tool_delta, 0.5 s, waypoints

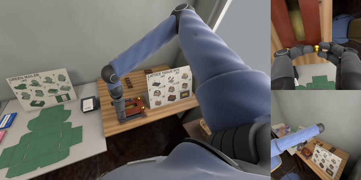R -97 659 362, 3 100 0, 15 0 -99, 14, tips 0 -20 158, 15 18 159, -15 15 159. Base. Head -19 48. Camera 1587, 0 75 67, 100 0 0

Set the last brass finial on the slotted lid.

R501500501497500612486t500504499i500496499m500498499
